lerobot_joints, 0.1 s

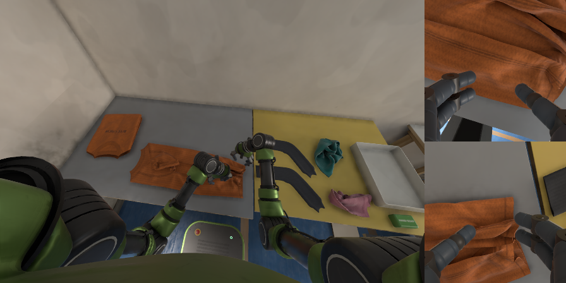R joints -9 6 103 34 -92 120, 507 -99 86, -1 -3 -100, -25 -97 4, 47, tips 0 -33 146, 12 32 147, -12 32 147. L joints -28 -9 120 26 -84 137, 376 13 87, -1 4 -100, 27 -96 -4, 47, tips 0 33 146, 12 -31 147, -12 -31 147. Torso joints 660. Base. Head 8 56. Camera 103 10 854, 55 8 -83, 14 -99 0
{"right_j1.pos": -8.5, "right_j2.pos": 6.4, "right_j3.pos": 103.2, "right_j4.pos": 34.5, "right_j5.pos": -92.2, "right_j6.pos": 120.2, "right_grip.pos": 38, "right_thumb_x.pos": 0.0, "right_thumb_y.pos": -32.7, "right_thumb_z.pos": 145.7, "right_index_x.pos": 11.5, "right_index_y.pos": 31.6, "right_index_z.pos": 146.8, "right_middle_x.pos": -11.5, "right_middle_y.pos": 31.9, "right_middle_z.pos": 146.8, "left_j1.pos": -28.1, "left_j2.pos": -8.6, "left_j3.pos": 119.7, "left_j4.pos": 26.4, "left_j5.pos": -83.5, "left_j6.pos": 137.0, "left_grip.pos": 38, "left_thumb_x.pos": 0.0, "left_thumb_y.pos": 33.0, "left_thumb_z.pos": 145.7, "left_index_x.pos": 11.5, "left_index_y.pos": -31.4, "left_index_z.pos": 146.7, "left_middle_x.pos": -11.5, "left_middle_y.pos": -31.4, "left_middle_z.pos": 146.8, "t1.pos": 659.8, "forward.pos": 0.0, "left.pos": 0.0, "turn_left.pos": 0.0, "pan.pos": 8.0, "tilt.pos": 56.0}

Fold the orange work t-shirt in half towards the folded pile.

{"right_j1.pos": -10.8, "right_j2.pos": 7.6, "right_j3.pos": 101.8, "right_j4.pos": 33.9, "right_j5.pos": -90.6, "right_j6.pos": 121.8, "right_grip.pos": 38, "right_thumb_x.pos": 0.0, "right_thumb_y.pos": -33.0, "right_thumb_z.pos": 145.7, "right_index_x.pos": 11.5, "right_index_y.pos": 31.5, "right_index_z.pos": 146.8, "right_middle_x.pos": -11.5, "right_middle_y.pos": 31.8, "right_middle_z.pos": 146.8, "left_j1.pos": -28.1, "left_j2.pos": -8.6, "left_j3.pos": 119.7, "left_j4.pos": 26.4, "left_j5.pos": -83.5, "left_j6.pos": 137.0, "left_grip.pos": 38, "left_thumb_x.pos": 0.0, "left_thumb_y.pos": 32.9, "left_thumb_z.pos": 145.8, "left_index_x.pos": 11.5, "left_index_y.pos": -31.6, "left_index_z.pos": 146.7, "left_middle_x.pos": -11.5, "left_middle_y.pos": -31.7, "left_middle_z.pos": 146.8, "t1.pos": 659.8, "forward.pos": -3.5, "left.pos": -15.2, "turn_left.pos": 0.0, "pan.pos": 8.1, "tilt.pos": 56.0}
